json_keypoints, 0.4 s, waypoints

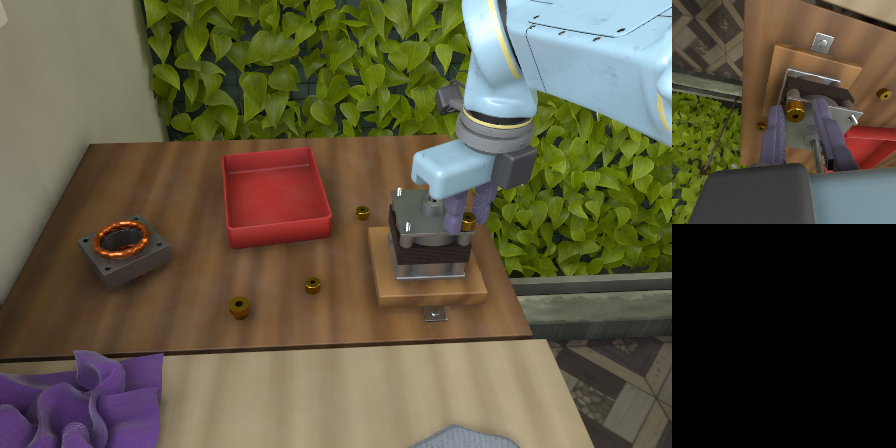R 442 -233 107, 0 0 -100, 90 44 0, 26. Camera 618 214 463, -5 -77 -63, -100 6 1
{"arm": {"points": [442.1, -232.6, 226.9, 421.9, -242.8, 106.8, 462.7, -222.6, 106.9]}}

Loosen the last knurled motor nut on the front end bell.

{"arm": {"points": [444.7, -232.7, 226.2, 436.9, -238.2, 106.2, 453.2, -226.7, 106.3]}}
